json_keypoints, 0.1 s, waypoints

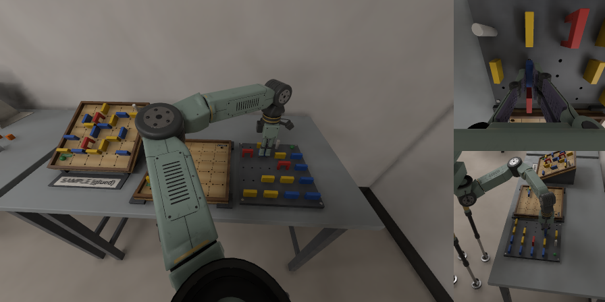R 741 -127 56, 0 0 -100, -100 0 0, 11. Base. Camera 240 5 495, 74 4 -67, 6 -100 0
{"arm": {"points": [741.2, -126.2, 175.8, 757.0, -126.7, 55.8, 726.0, -126.8, 55.8]}, "base": [0.0, 0.0, 0.000]}

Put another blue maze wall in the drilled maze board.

{"arm": {"points": [737.4, -88.2, 227.9, 747.4, -88.3, 107.9, 727.2, -88.2, 107.9]}, "base": [0.2, 0.5, 0.000]}
